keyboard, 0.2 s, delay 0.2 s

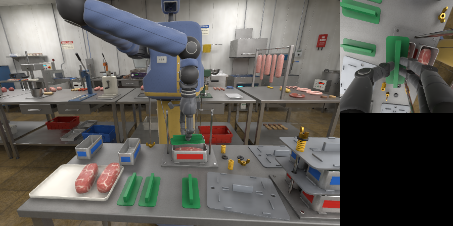R 70 331 689, -1 100 3, -8 -3 100, 7, tips 0 -14 176, 15 15 178, -15 15 178. Base. Camera 485, -1 31 95, 100 2 0

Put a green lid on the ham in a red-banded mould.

> d1 f11 w4 e1 x7
